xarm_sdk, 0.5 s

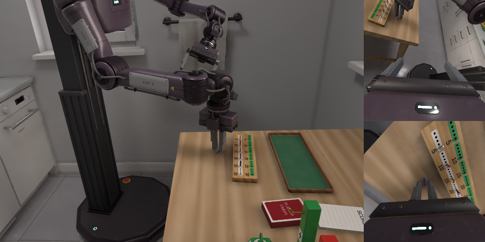R 526 -265 22, 0 0 -100, 94 -35 0, 15. L 402 41 173, -24 -75 -62, -91 -5 40, 110. Camera 619 -1030 489, -23 87 -44, 97 23 -6
right.set_servo_cartesian([526.5, -265.0, 21.7, -180.0, 0.3, 69.3])
right.set_gripper_position(112)
left.set_servo_cartesian([402.0, 41.5, 173.0, 147.0, -42.1, -63.5])
left.set_gripper_position(850)

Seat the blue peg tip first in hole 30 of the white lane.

right.set_servo_cartesian([527.8, -264.5, 11.6, -179.8, -0.2, 69.8])
left.set_servo_cartesian([402.0, 41.3, 173.0, 147.0, -42.1, -63.6])
